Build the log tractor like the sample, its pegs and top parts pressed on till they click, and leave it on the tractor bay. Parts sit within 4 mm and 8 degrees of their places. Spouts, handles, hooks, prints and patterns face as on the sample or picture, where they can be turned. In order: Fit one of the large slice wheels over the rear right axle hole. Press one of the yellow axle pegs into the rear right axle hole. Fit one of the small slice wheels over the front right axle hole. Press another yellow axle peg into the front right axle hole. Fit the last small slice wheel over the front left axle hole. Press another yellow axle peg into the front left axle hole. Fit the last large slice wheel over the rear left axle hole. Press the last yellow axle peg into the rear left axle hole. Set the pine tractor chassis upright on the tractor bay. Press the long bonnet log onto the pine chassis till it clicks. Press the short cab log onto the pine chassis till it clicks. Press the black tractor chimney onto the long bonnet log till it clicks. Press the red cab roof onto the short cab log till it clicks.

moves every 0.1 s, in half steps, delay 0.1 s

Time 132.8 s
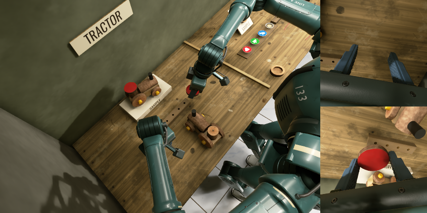C559 R506672362473596507474500403056e565614419 L474675302500600500425500434058e495617231

R553502403
R550508406
R544512417
R537510433
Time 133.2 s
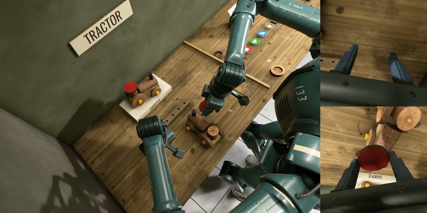C559 R517672341473596507475500403056e557611408 L474675302500600500425500434058e495617231

R522504463
hold
hold
hold
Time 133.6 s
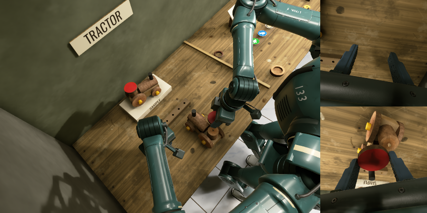C559 R523673332473596507475500403056e554611401 L474675302500600500425500434058e495617231

R494502480
R491504463
R493508462
R494512472
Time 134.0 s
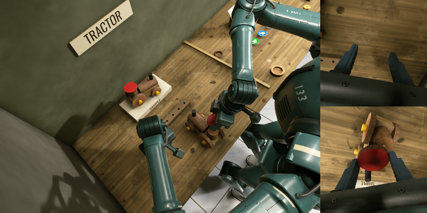C559 R522674328473596507475500403056e552612397 L474675303500600500425500434058e495617231

R496516482
R497516489
R500510494
R500504497
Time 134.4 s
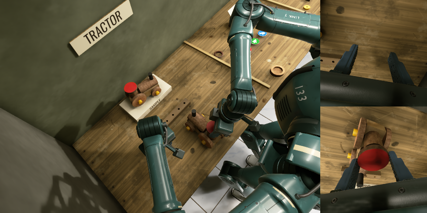C559 R521677323473596507475500403056e550613393 L474675302500600500425500434058e495617231

hold
hold
hold
R501502501
R497508503
